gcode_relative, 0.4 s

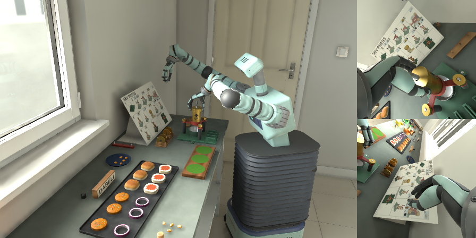R 613 -340 1089, 1 0 -100, 70 71 0, 13, tips 13 27 104, 18 53 105, 3 53 105. L 482 -71 976, 1 0 -100, -88 48 -1, 52, tips 16 -6 105, 17 -71 105, 2 -70 105. Base. Camera 872 1494 1531, -17 -92 -36, -98 17 1

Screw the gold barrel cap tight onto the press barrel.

T1 G91 G1 X0.0 Y0.0 Z0.0 A0.0 B0.0 C0.0 S13.3
T2 G91 G1 X0.0 Y0.0 Z0.0 A0.2 B0.1 C-2.0 S37.6
T2 M100 (thumb) -2.1 -0.1 0.0
T2 M100 (index) 0.6 1.1 0.6
